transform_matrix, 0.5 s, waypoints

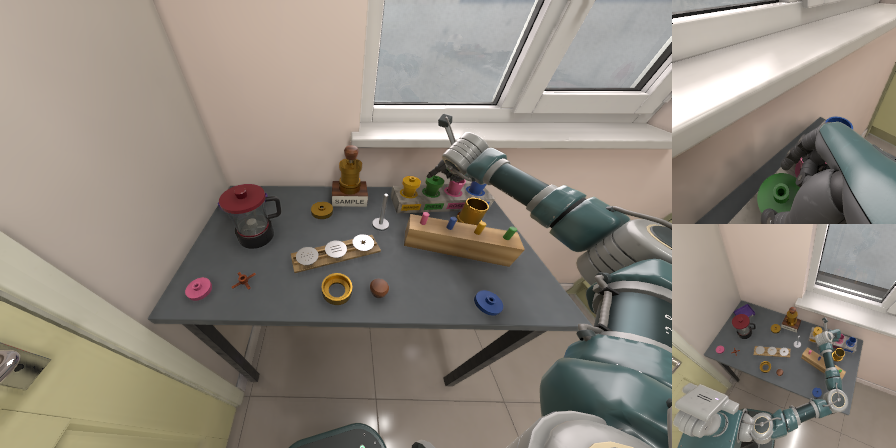R 679 -487 130, 59 13 -80, 22 -98 0, 28, tips 15 17 125, 15 77 125, 6 43 74, -9 40 66, -21 39 59. Base. Head -13 44. Camera 133 -24 519, 70 -16 -70, -22 -97 0
matrix: 0.780 0.220 0.586 0.679 0.175 -0.975 0.133 -0.487 0.601 -0.001 -0.799 0.130; gripper: 0.028; thumb: 0.015 0.017 0.125; index: 0.015 0.077 0.125; middle: 0.006 0.043 0.074; ring: -0.009 0.040 0.066; little: -0.021 0.039 0.059
base: 0.000 0.000 0.000
head: -0.226 0.769

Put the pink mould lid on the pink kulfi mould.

matrix: 0.753 0.311 0.579 0.660 0.249 -0.950 0.186 -0.334 0.609 0.004 -0.794 0.155; gripper: 0.046; thumb: 0.015 0.005 0.125; index: 0.015 0.088 0.125; middle: 0.006 0.043 0.075; ring: -0.010 0.040 0.067; little: -0.021 0.039 0.060
